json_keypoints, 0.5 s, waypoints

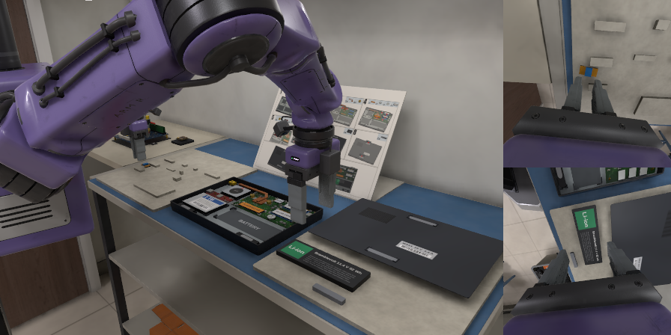R 488 -230 126, 1 1 -100, 96 27 1, 72. L 347 520 49, 0 0 -100, 14 -99 0, 22. Base. Camera 94 -742 445, 44 83 -35, 87 -48 -4
{"right": {"points": [487.3, -230.2, 245.7, 443.7, -241.9, 125.3, 532.5, -217.2, 126.1]}, "left": {"points": [346.6, 519.7, 169.4, 349.8, 498.7, 49.4, 343.8, 540.3, 49.3]}, "base": [0.0, 0.0, 0.000]}

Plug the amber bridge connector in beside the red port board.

{"right": {"points": [506.0, -317.6, 237.5, 462.3, -329.9, 117.2, 551.1, -305.3, 117.7]}, "left": {"points": [346.6, 519.3, 169.5, 349.8, 498.5, 49.6, 343.7, 540.0, 49.5]}, "base": [0.0, 0.1, 0.000]}
